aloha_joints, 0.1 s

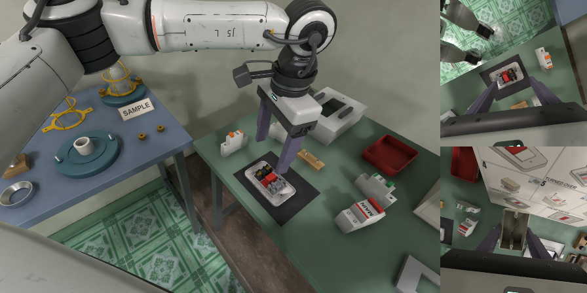R joints 126 75 -113 110 -78 98 60, 393 -384 154, 0 0 -100, -44 -90 0, 65. L joints 98 15 -93 85 -82 90 19, 472 28 97, 0 0 -100, 78 63 0, 90. Torso joints 339. Base. Head 21 48. Camera 144 28 456, 63 24 -74, 35 -94 0
[1.708, 0.264, -1.621, 1.491, -1.437, 1.570, 0.332, 0.70, 2.196, 1.301, -1.970, 1.918, -1.354, 1.708, 1.054, 0.51, 0.339, 0.000, 0.000, 0.000, 0.359, 0.838]

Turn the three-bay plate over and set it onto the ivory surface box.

[1.683, 0.283, -1.614, 1.516, -1.460, 1.559, 0.041, 0.70, 2.197, 1.301, -1.970, 1.918, -1.354, 1.708, 1.055, 0.47, 0.339, 0.000, 0.000, 0.000, 0.359, 0.838]
